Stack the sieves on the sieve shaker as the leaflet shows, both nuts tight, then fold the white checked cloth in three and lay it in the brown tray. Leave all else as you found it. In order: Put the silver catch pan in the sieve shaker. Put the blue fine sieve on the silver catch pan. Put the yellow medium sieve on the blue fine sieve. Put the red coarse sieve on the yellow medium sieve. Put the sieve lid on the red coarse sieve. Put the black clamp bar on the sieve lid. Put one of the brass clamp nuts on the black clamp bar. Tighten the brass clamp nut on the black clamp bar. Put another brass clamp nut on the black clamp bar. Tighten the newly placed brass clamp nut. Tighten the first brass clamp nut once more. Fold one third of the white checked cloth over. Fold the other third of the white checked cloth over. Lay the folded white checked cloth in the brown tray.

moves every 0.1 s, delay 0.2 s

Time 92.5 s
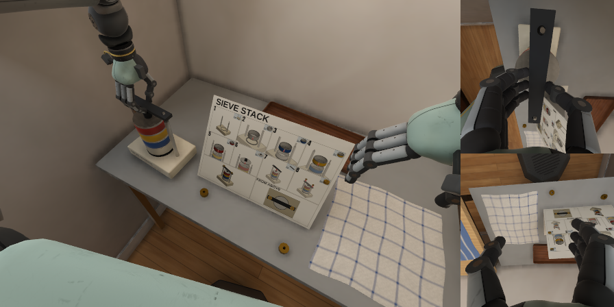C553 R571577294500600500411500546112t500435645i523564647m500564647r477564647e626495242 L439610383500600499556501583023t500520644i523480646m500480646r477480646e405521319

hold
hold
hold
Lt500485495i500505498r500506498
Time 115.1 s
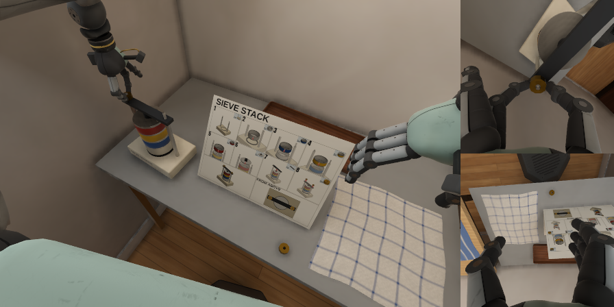C553 R571577294500600500411500546112t500435645i523564647m500564647r477564647e626495242 L423610394500600500490500400023t500522644i523406637m500482646r477408637e408526322

L502499498501558500500
L502499498501558500500i500502501r500507504
L501498498500558500500
L501499498500559500500i500502501r500504502e504500502
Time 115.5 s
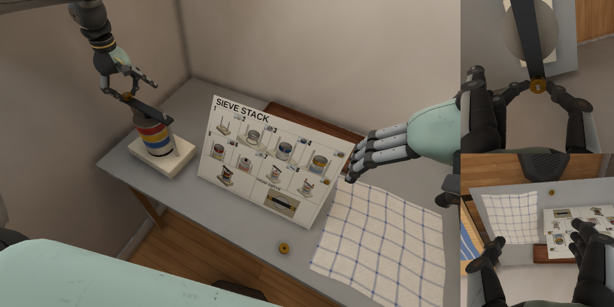C553 R571577294500600500411500546112t500435645i523564647m500564647r477564647e626495242 L423610394500600500425500434023t500522644i523411640m500482646r477415642e409523321

L501499498500558500500i500503502
L501498498500558500500e502502502
L501499498501557500500e500503502
L500499498501557500500e500502501
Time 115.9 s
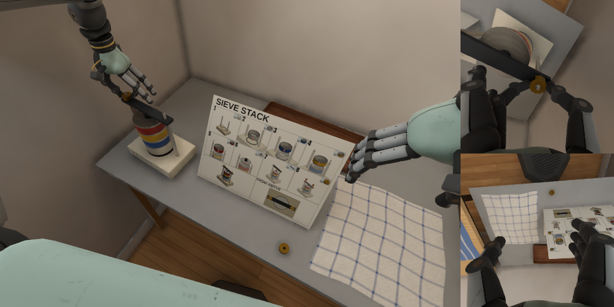C553 R571577294500600500411500546112t500435645i523564647m500564647r477564647e626495242 L423610394500600500403500526023t500522644i523414641m500482646r477421645e409521321

L500498498500558500500i500499499m500521491r500501500e502502502
L500499498500557500500
L500499498501557500500e502500502
L501498498501557500500i500502501e502502502
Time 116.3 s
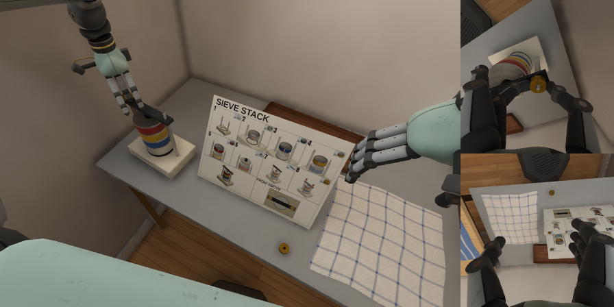C553 R571577294500600500411500546112t500435645i523564647m500564647r477564647e626495242 L423610393500600500448500586023t500523644i523416643m500482646r477422645e409522321

L500499499500557500500e503502502
L500499499500557500500e503502502
L501499499501557500500i500503501e502502502
L501499499501558500500
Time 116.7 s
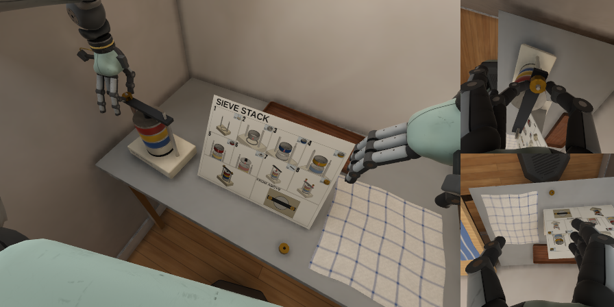C553 R571577294500600500411500546112t500435645i523564647m500564647r477564647e626495242 L422610393500600500542500591023t500522644i523416643m500482646r477423645e409522321

L501498499500558500500t500489496i500501500m500516494e503501502
L501498499500557500500t500496499i500499500m500506498
L501499499500550500500t500501500i500498499m500501500
L501499498501509500500m500500499
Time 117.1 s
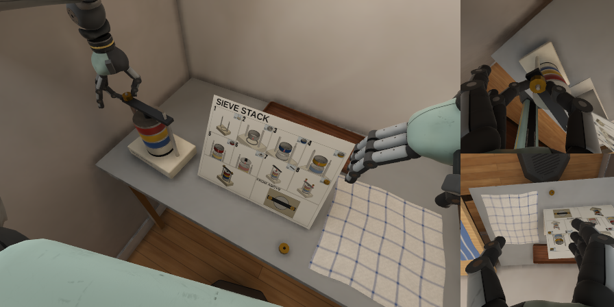C553 R571577294500600500411500546112t500435645i523564647m500564647r477564647e626495242 L422610394500600500596500527023t500522644i523419644m500482646r477423645e409522321

L500499498500467500500t500501500m500500499
L500499498500446500500t500501500
L501499498500442500500t500504500m500498500
L500499498500443500500t500504500m500498500
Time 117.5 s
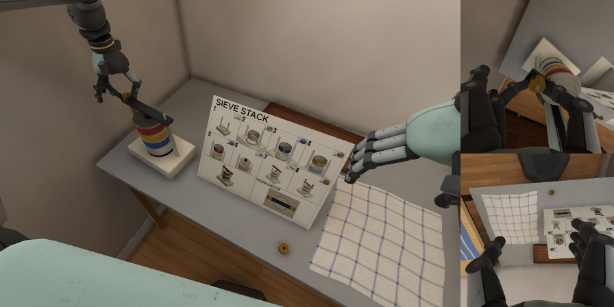C553 R571577294500600500411500546112t500435645i523564647m500564647r477564647e626496242 L422610394500600500600500510027t500524645i523417643m500479646r477423645e409522321

L500499498500442500500t500503500
L501499498500442500500t500501500i500493496m500497500r500491495
L501499498500442500500i500488493m500497501r500483491e502505503
L501499499499442500500i500487491e506500503
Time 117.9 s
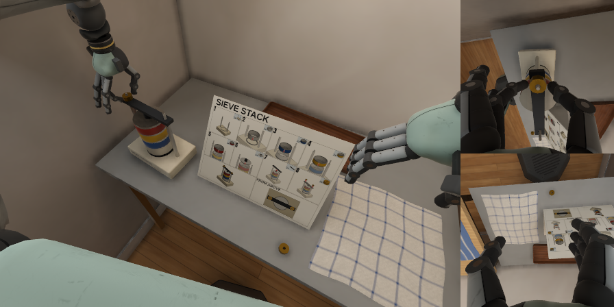C553 R571577294500600500411500546112t500435645i523564647m500564647r477564647e626496242 L422610394500600500565500576032t500527645i523417643m500477646r477423645e406527322

L502498499500442500500i500488491r500488492
L502498499500442500500i500492493r500490492e503500502
L500499498500442500500i500494495
L501499499500443500500r500494495e505499503
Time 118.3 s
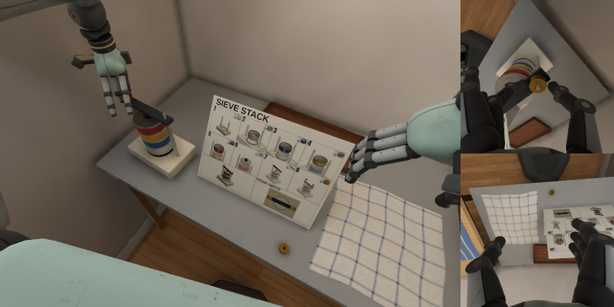C553 R571577294500600500411500546112t500435645i523564647m500564647r477564647e626495242 L423610393500600500473500596035t500527645i523404634m500474647r477406636e406528322

L500500499500442500500
L501498500500443500500e505499503
L500499499500443500500
L501499499500442500500e505498502
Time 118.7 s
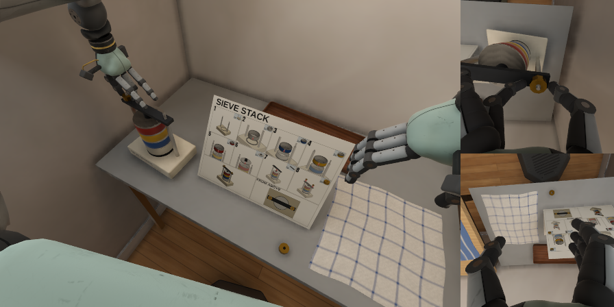C553 R571577294500600500411500546112t500435645i523564647m500564647r477564647e626495242 L423610394500600500409500541035t500527645i523398629m500474647r477398630e406528322

L500500499500442499500
L500498499500443500500e504500502
L499499499499442500500
L500498499500443500500e504499502
